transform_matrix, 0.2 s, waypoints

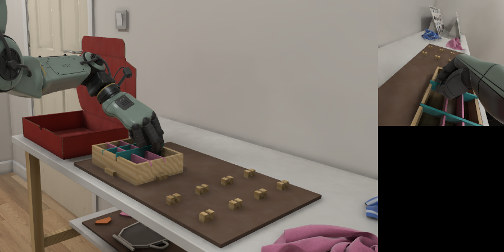R 504 -102 64, 36 -21 -91, -38 -92 6, 0, tips 19 47 148, 31 64 150, 9 65 149, -14 51 67. Camera -360 -644 375, 87 44 -24, 46 -89 3
matrix: 0.852 -0.378 0.362 0.504 -0.321 -0.924 -0.209 -0.102 0.413 0.062 -0.909 0.064; gripper: 0.000; thumb: 0.019 0.047 0.148; index: 0.031 0.064 0.150; middle: 0.009 0.065 0.149; ring: -0.014 0.051 0.067

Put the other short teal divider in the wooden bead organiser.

matrix: 0.855 -0.371 0.363 0.503 -0.315 -0.926 -0.205 -0.102 0.412 0.061 -0.909 0.054; thumb: 0.021 0.064 0.142; index: 0.029 0.056 0.147; middle: 0.007 0.057 0.145
